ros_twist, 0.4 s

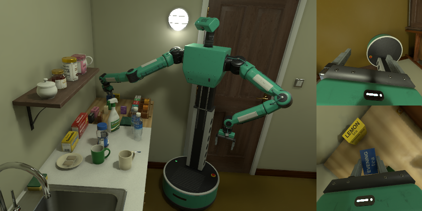R 213 -856 987, -33 6 -94, 16 99 0, 41. L 289 298 883, 0 0 -100, 0 -100 0, 110. Base. Camera 1778 487 1804, -81 -42 -41, -48 87 6

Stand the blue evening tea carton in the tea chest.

right_twist: {linear: {x: -0.080, y: 0.120, z: 0.164}, angular: {x: 0.00, y: 0.02, z: 0.35}}
right_gripper: {position: 0.033}
left_twist: {linear: {x: 0.000, y: 0.000, z: 0.000}, angular: {x: 0.00, y: 0.00, z: 0.00}}
left_gripper: {position: 0.110}
cmd_vel: {linear: {x: 0.000, y: 0.000}, angular: {z: 0.000}}
